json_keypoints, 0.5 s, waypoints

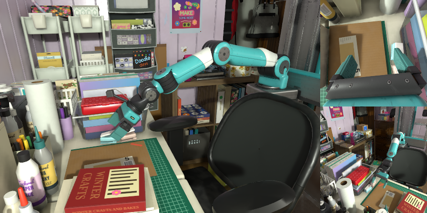R 981 13 101, 71 -3 -70, 6 -99 10, 94. Camera 981 772 458, -21 -91 -35, -97 23 -2
{"arm": {"points": [895.9, 17.1, 185.5, 977.8, 69.9, 95.2, 984.4, -43.3, 107.0]}}

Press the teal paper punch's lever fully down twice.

{"arm": {"points": [910.0, -12.0, 156.5, 992.4, 41.5, 67.1, 998.9, -71.8, 78.0]}}
